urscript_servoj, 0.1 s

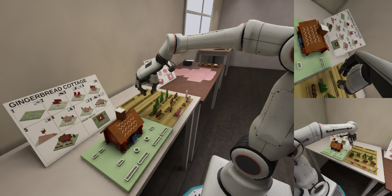R joints 18 -9 106 6 58 -79, 574 -108 165, 13 -28 -95, 86 50 -2, 22, tips 21 45 177, 33 88 178, 9 88 178, -14 57 94, -30 55 85. Torso joints 333. Base. Camera 177 470 482, 51 -73 -46, -83 -56 -5
servoj([0.3160, -0.1618, 1.8442, 0.1025, 1.0038, -1.3766])
rq_move(214)
set_thumb([0.021, 0.045, 0.177])
set_index([0.033, 0.088, 0.178])
set_middle([0.009, 0.088, 0.178])
set_ring([-0.014, 0.057, 0.094])
set_little([-0.030, 0.055, 0.085])
set_torso([0.333])
set_base([0.000, 0.000, 0.0000])

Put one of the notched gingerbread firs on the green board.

servoj([0.3252, -0.1762, 1.9079, 0.0431, 0.8426, -1.1830])
rq_move(215)
set_thumb([0.021, 0.045, 0.176])
set_index([0.033, 0.088, 0.179])
set_little([-0.029, 0.055, 0.085])
set_base([0.000, 0.000, 0.0001])
